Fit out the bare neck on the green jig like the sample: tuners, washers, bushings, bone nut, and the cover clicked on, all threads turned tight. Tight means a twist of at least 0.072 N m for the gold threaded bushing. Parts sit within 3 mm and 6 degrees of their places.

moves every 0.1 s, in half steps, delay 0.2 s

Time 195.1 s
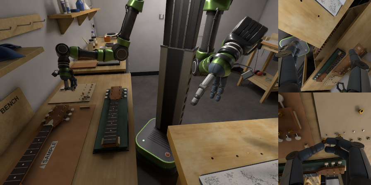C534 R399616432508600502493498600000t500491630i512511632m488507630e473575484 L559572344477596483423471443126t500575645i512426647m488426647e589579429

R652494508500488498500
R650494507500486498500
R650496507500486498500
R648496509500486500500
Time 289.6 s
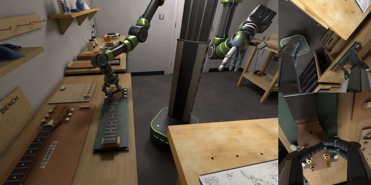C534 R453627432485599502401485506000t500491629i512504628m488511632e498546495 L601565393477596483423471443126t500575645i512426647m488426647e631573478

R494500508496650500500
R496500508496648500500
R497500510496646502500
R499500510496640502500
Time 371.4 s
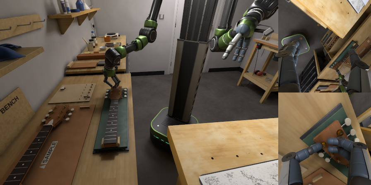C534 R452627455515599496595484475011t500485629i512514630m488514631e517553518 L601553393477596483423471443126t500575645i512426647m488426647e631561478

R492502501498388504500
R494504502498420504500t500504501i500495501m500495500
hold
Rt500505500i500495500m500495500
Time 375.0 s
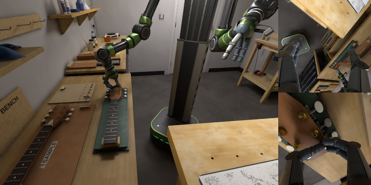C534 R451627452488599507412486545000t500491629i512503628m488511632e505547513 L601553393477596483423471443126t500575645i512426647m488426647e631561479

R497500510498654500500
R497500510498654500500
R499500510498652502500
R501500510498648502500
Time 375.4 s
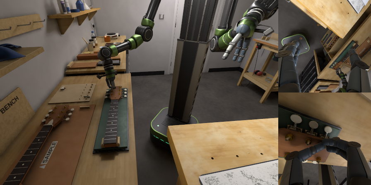C534 R450627453495599514459485590000t500491629i512503628m488511632e509551517 L601553393477596483423471443126t500575645i512426647m488426647e631561478

R503500508498628502500
R503500508498602502500t500504499m500493496
R504500506498564502500t500501500m500498499
R502500504500528502500t500499500i500501500m500501500
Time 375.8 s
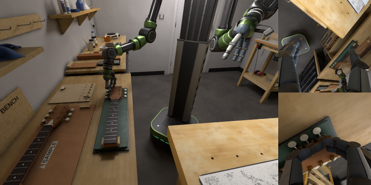C534 R450627454506599514536485592000t500491629i512503628m488511632e515554521 L601553393477596483423471443126t500575645i512426647m488426647e631561478

R502498502500482502500t500498499i500503500m500503500
R500496500500440500500t500496500i500504500m500504500
R500494496500400500500t500496500i500505500m500505500
R498494494500370500500t500496500m500503500
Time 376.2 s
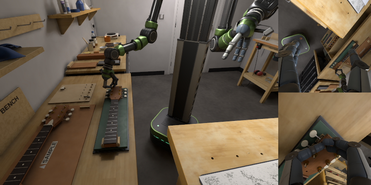C534 R450627455508599512554486583002t500489629i512505628m488512631e517555522 L601553393477596483423471443126t500575645i512426647m488426647e631561478

R499496492498352500500t500498500m500501500
R501496490496344500500i500504501
R503496490496342500500m500499499
R505496490496340500500i500504501
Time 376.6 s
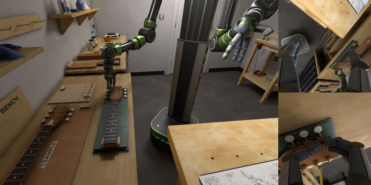C534 R450627455500599516500484599010t500485629i512509628m488515631e513553520 L601553394477596483423471443126t500575645i512426647m488426647e631561478

R506498492498340498500i500503501
R508498495498340498500
R508498497500342498500i500501501
R510496499500342498500
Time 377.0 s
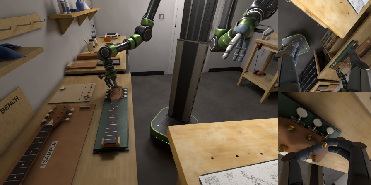C534 R450627453488599510424485564012t500485629i512513629m488515631e506549515 L601553393477596483423471443126t500575645i512426647m488426647e631561478

R512496501500342498500
R512496505500342498500
R512498507500342498500
R510498507502342498500
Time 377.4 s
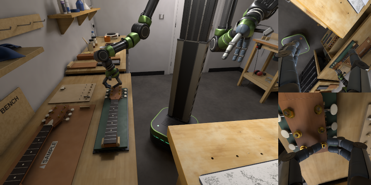C534 R451627452485599497403485483012t500485629i512514630m488515631e502544508 L601553393477596483423471443126t500575645i512426647m488426647e631561478

R507498508502342498500
R507498508502342500500
R505498510502342500500
R503498512502340500500
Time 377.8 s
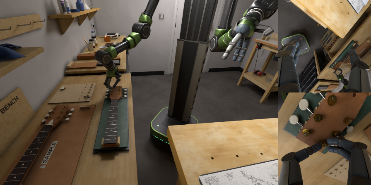C534 R452627452493599487449485415012t500485629i512514630m488515631e504543505 L601553393477596483423471443126t500575645i512426647m488426647e631561478

R501498512502342500500
R499498512502348502500
R497502510502368502500
R497504510500394502500
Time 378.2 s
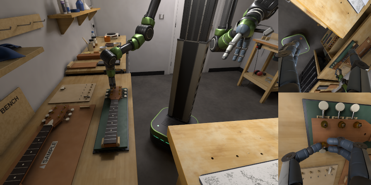C534 R453627454507599487541485410012t500485629i512514630m488515631e512549510 L601553393477596483423471443126t500575645i512426647m488426647e631561478

R498504506500432502500
R500502506500464502500
hold
hold
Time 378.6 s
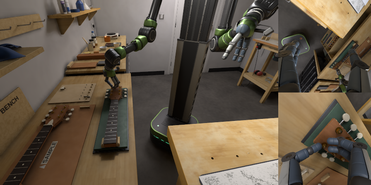C534 R452627455512599492583486446012t500485629i512514630m488515631e515552514 L601553393477596483423471443126t500575645i512426647m488426647e631561478

hold
hold
R500498502500472500500
R498498502498442500500
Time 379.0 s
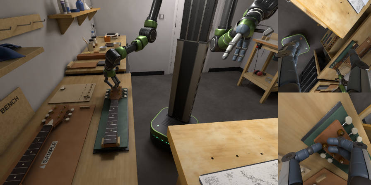C534 R453627455512599493585486449012t500485629i512514630m488515631e515552515 L601553393477596483423471443126t500575645i512426647m488426647e631561478

R498498502498420500500
R496498504500416500500t500504500i500496500m500496500
R498498504500436500500m500495500
R498498502t500505500i500495500m500495500
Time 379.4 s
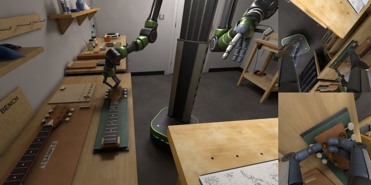C534 R452627455514599496596486475012t500485629i512514630m488514631e517553517 L601553393477596483423471443126t500575645i512426647m488426647e631561478

Rt500505500i500495500m500495500
Rt500505500i500495500m500495500
Rt500499500i500495500m500500499
Rt500502498i500500499m500497497
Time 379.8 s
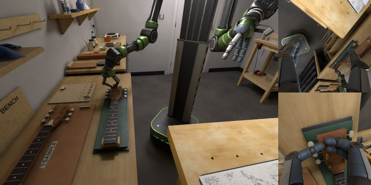C534 R452627455514599499599486497001t500490630i512507630m488510632e518554519 L601553393477596483423471443126t500575645i512426647m488426647e631561478

Rt500504497i500500498m500495496
R502500502500504500500t500503498i500501499m500496498
R504500502500526500500
R506500502500554500500t500504498m500495497
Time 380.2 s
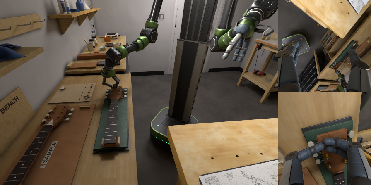C534 R452627455514599499599486497001t500490629i512506629m488511631e518554519 L601553393477596483423471443126t500575645i512426647m488426647e631561478

R506500500500586500500i500499500
R508500501500610500500t500505498m500494497
R508500499500626500500t500505497i500498499
R508500497502632500500t500506497m500493496
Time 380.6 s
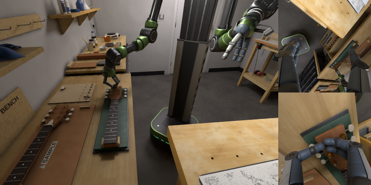C534 R452627455514599495593485468000t500491629i512506629m488511631e517553517 L601553394477596483423471443126t500575645i512426647m488426647e631561478

R506500496502634500500
R506498496502636498500
R504498494502636498500
R502498494502636498500
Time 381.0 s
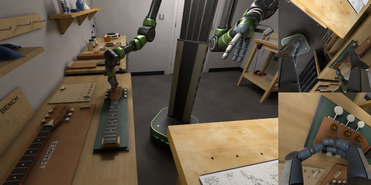C534 R453627454506599486541485410000t500491629i512504628m488511631e511549510 L601553394477596483423471443126t500575645i512426647m488426647e631561478

R500498494502636498500
R500498496502636498500
R498498496500634498500
R496500498500630498500
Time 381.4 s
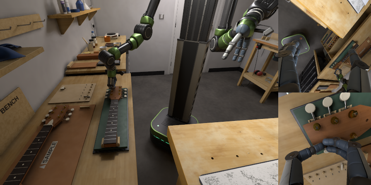C534 R453627453497599486478485404000t500491629i512504628m488511631e507545506 L601553394477596483423471443126t500575645i512426647m488426647e631561478

R496498498500614498500
R496498500502592498500
R498498502502560500500
R500500502500532500500i500499500m500491495
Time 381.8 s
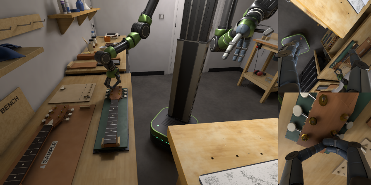C534 R452627452489599492419486443000t500491629i512504628m488511632e502542505 L601553393477596483423471443126t500575645i512426647m488426647e631561478

hold
hold
hold
hold
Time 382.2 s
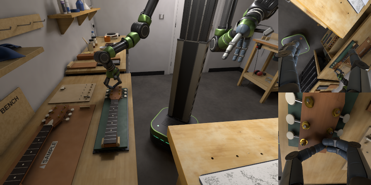C534 R452627452488599493412486455000t500491629i512503628m488512632e502543506 L601553393477596483423471443126t500575645i512426647m488426647e631561478

R502500504500502500500t500511493i500495497m500486492
R504500504t500514491i500493496m500484490
Rt500514490i500494496m500483489
R502500504500506500500t500514490i500495497m500482489
R502500502500528500500t500515490i500495497
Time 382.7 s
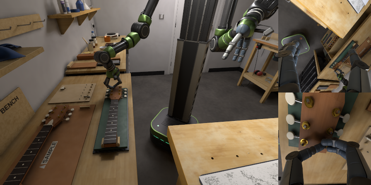C534 R452627452488599494411486456000t500492628i512500627m488512632e502543506 L601553393477596483423471443126t500575645i512426647m488426647e631561478

R500500502500552500500t500515489i500495496m500481488
R498500502500576500500i500494496m500480488
R498500502500590498500
R496500502500596498500t500516488m500479487
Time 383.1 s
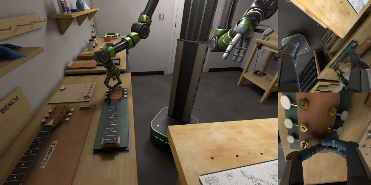C534 R452627452486599496404486475000t500492628i512500627m488512632e502543507 L601553393477596483423471443126t500575645i512426647m488426647e631561478

R496500502498600498500
R496500504498598500500t500517487i500493495m500478486
R498500504498596500500
R498500504500586500500t500518487m500477485
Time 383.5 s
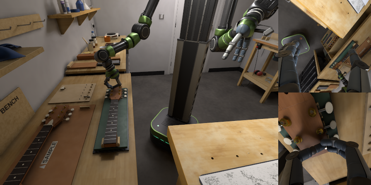C534 R451627452487599504405486526000t500492628i512499627m488513632e503546511 L601553393477596483423471443126t500575645i512426647m488426647e631561478

R496500504500578500500t500518486i500493494m500476483
R496498502498566500500
R494498502498558500500t500518486i500492494m500475482
R494498502498552500500
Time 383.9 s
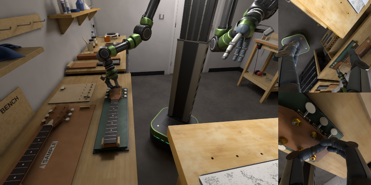C534 R451628452490599510425486564000t500493628i512499626m488512633e506548514 L601553393477596483423471443126t500575645i512426647m488426647e631561478

R494498502498550500500
R494498502498550500500t500519486i500492494m500474481
R494498504500550500500
R496498504500550502500t500519485i500491493m500473479
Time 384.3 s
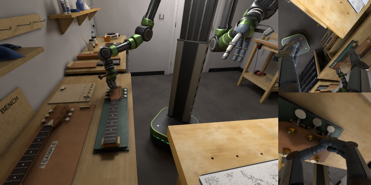C534 R451628453493599511442486581000t500493628i512498626m488512633e508550516 L601553393477596483423471443126t500575645i512426647m488426647e631561478

R494498504500548502500t500520482i500490493m500479485
R494498508500548502500t500520483i500489493m500489494
R492496507498546502500
R493498510498534500500t500520483i500489493m500489493
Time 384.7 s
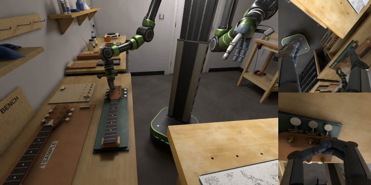C534 R451628452496599513469486594000t500497626i512498625m488498625e511551518 L601553393477596483423471443126t500575645i512426647m488426647e631561478

Rt500521482i500488493m500488492
R493498510500508500500t500521481i500488492m500487491
Ri500488492
Rt500520483i500489493m500489492
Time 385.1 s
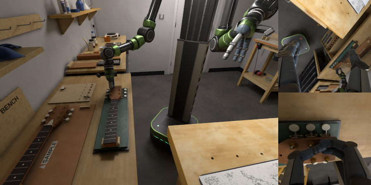C534 R451627452498599513482487598000t500497626i512497625m488498626e512552519 L601553393476596483423471443126t500575645i512426647m488426647e631561478

Rt500517486i500493495m500492494
R500500504t500513490i500496498m500495497
Rt500508494i500499500m500498499
Rt500505497i500501502m500501501
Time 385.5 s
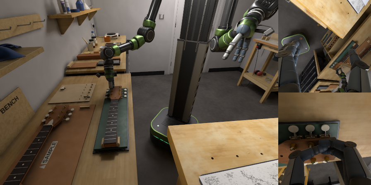C534 R451627452498599513483486598000t500499625i512496625m488497626e512552519 L601553393476596483423471443126t500575645i512426647m488426647e631561479

R500500504t500501500i500504503m500504503
Rt500497501i500506504m500506504
R500500502t500498501i500505503m500504503
Rt500500501i500503503
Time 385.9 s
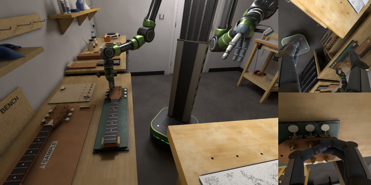C534 R451627452498599514483486598000t500497627i512500627m488500628e512552519 L601553393477596483423471443126t500575645i512426647m488426647e631561479

hold
Rm500502501
Ri500502502m500501501
Rt500497501i500505503m500504502
Rt500491501i500511503m500510502
Rt500487502i500515504m500514503
Rt500488502i500515503m500513502
Rt500492502i500508501m500509502
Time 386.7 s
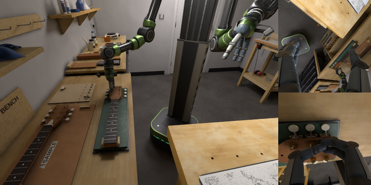C534 R451627452498599514483486598000t500496627i512501628m488503629e512552519 L601553393477596483423471443126t500575645i512426647m488426647e631561478

Rt500494502i500503500m500503501
Rm500499500
hold
Rt500497502
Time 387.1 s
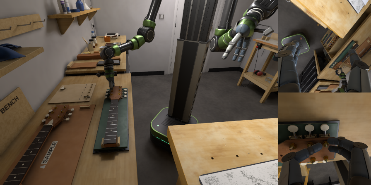C534 R451627452498599513483487598012t500485628i512515631m488515631e512552519 L601553394477596483423471443126t500575645i512426647m488426647e631561478

R502498498t500497503i500499500
R502496498
R502494498
hold
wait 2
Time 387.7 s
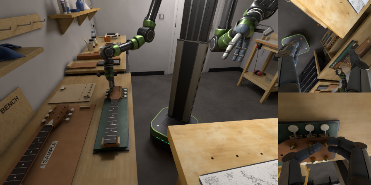C534 R451627452498599513483487598012t500485630i512514631m488514631e512552519 L601553394477596483423471443126t500575645i512426647m488426647e631561478

hold
R500498500
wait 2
R496500504500472500500
R494502506500444500500
R496502506500410500500t500499500
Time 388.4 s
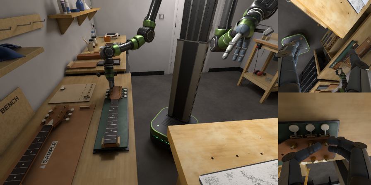C534 R451626452498599513483487598013t500484630i512514631m488514631e512552519 L601553394477596483423471443126t500575645i512426647m488426647e631561478

R500502502500388500500
R504500500500374500500t500501499
R506498498500366500500t500502499
R508498497500364500500
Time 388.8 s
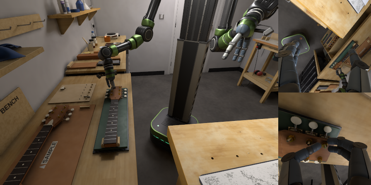C534 R450627453493599512447486584014t500483631i512514631m488514631e508550516 L601553393477596483423471443126t500575645i512426647m488426647e631561478

R508498499498368500500
R510500499500382498500
R510500501500402498500t500504500i500495500m500495500
R506500500500434498500t500505500
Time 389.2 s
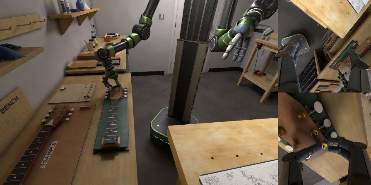C534 R450627452486599502403485519012t500485630i512514631m488514631e502545510 L601553393477596483423471443126t500575645i512426647m488426647e631561478

Rt500505500i500494500m500495500
Rt500505500i500494500m500494500
Rt500500499i500494500m500499500
Rt500502498i500499499m500497498
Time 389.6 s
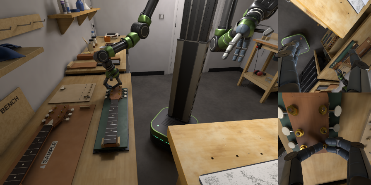C534 R451627452487599497402486483003t500489630i512509631m488510631e501543507 L601553393477596483423471443126t500575645i512426647m488426647e631561478

Rt500503497i500500498m500496496
Rm500496497
Rt500505498i500499499m500494497
Ri500498499
Rt500506498m500493496
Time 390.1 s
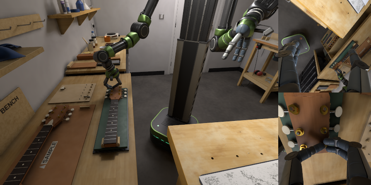C534 R451627452487599497402487482000t500490629i512505629m488510632e501543507 L601553393477596483423471443126t500575645i512426647m488426647e631561478

Ri500498499
hold
Rt500506496i500498499m500491494
R502500502t500507496
R504500502500502500500m500490494
Rt500508496i500498499
R502500502500514500500t500508495m500489493
R502500500500532500500t500509495i500498499m500488493
